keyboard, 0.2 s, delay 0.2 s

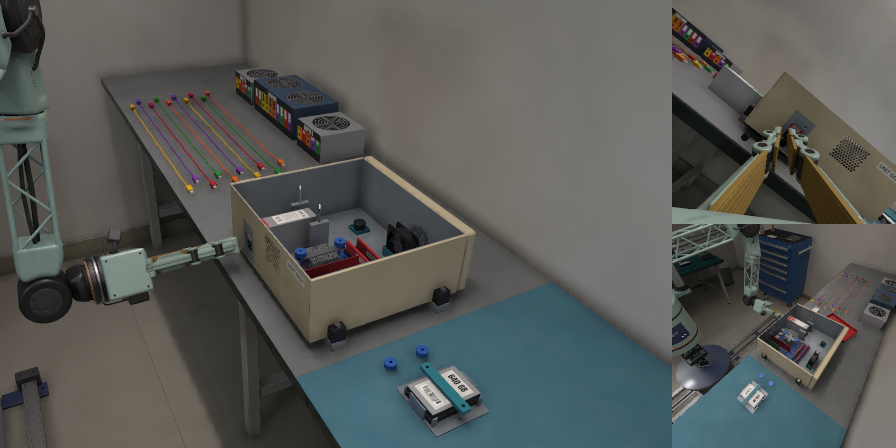R -194 657 972, 87 0 49, 42 -53 -74, 12. Base. Camera 1512, 2 52 85, 100 -5 0

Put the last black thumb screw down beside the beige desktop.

> a1 f4 w3 i9 j5 x5
